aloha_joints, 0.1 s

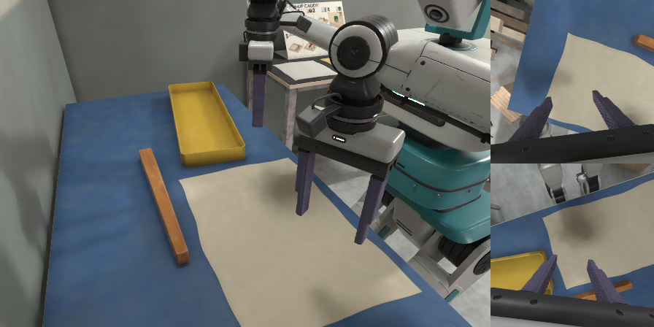R joints 114 35 -86 97 -69 102 -88, 433 -139 188, 3 2 -100, 44 90 3, 66. L joints 109 40 -87 95 -73 103 -94, 458 191 157, 0 0 -100, 49 -87 0, 88. Torso joints 252. Base. Camera 726 496 507, -32 -78 -54, -93 38 0
[1.910, 0.700, -1.527, 1.659, -1.279, 1.806, -1.634, 0.69, 1.989, 0.608, -1.505, 1.701, -1.196, 1.788, -1.540, 0.51, 0.252, 0.000, 0.000, 0.000]

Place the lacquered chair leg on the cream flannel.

[1.909, 0.705, -1.557, 1.580, -1.302, 1.798, -1.509, 0.38, 1.954, 0.594, -1.552, 1.615, -1.275, 1.728, -1.415, 0.51, 0.251, 0.000, 0.000, 0.000]
